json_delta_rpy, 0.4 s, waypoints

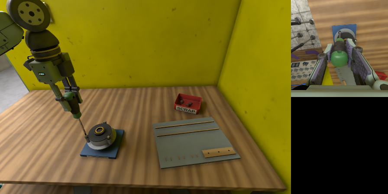R 608 194 250, 0 1 -100, 99 14 0, 31. Base. Camera 359 -165 511, 75 30 -58, 33 -94 -6

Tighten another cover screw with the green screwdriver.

{"arm": {"position": {"x": -1.1, "y": 1.6, "z": -5.0}, "rotation": {"roll": -0.7, "pitch": 0.1, "yaw": -53.9}, "grip": 0.18}, "base": {"forward": 0.0, "left": -0.1, "turn_left": 0.0}}
